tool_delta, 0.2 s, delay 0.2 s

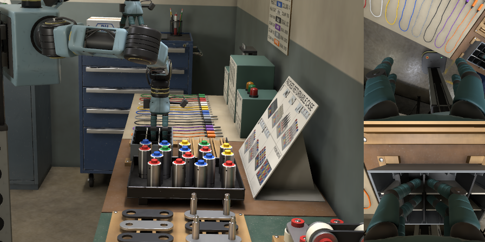R -59 544 1863, 0 100 0, 3 0 -100, 9, tips 19 -13 130, 19 13 131, -19 12 131, -19 -13 131. L -181 266 2236, 0 100 0, 44 0 -90, 112, tips 19 66 131, 19 -66 131, -19 -66 131, -19 66 131. Base. Camera 603, 1 26 97, 100 -3 0

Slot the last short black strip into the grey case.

R508504454500500507509t500496501i500504501m500506500r500495500 L500500500500500500500 B500500500
